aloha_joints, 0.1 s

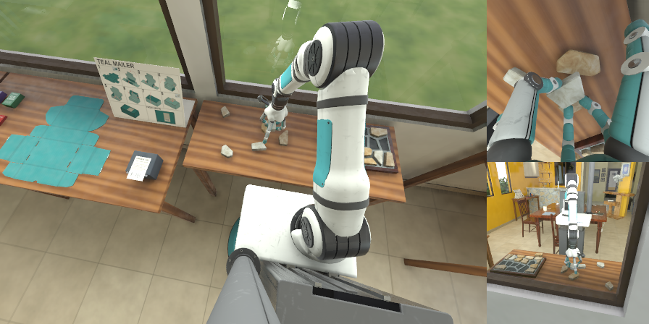R joints -16 46 102 1 32 100, 568 147 81, 0 1 -100, 8 -100 -1, 41, tips 0 -29 146, 109 -35 132, 16 23 146, -16 23 146, -109 -35 132. Torso joints 753. Base. Camera 0 198 894, 38 7 -92, 17 -98 0
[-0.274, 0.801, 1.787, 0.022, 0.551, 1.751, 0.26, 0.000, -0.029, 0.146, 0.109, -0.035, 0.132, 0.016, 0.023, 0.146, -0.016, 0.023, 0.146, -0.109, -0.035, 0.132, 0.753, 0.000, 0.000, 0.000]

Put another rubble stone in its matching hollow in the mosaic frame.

[-0.155, 0.784, 1.822, 0.002, 0.534, 1.700, 0.17, 0.000, -0.011, 0.138, 0.109, -0.035, 0.132, 0.011, 0.009, 0.140, -0.010, 0.010, 0.139, -0.109, -0.036, 0.131, 0.753, 0.000, 0.000, 0.000]
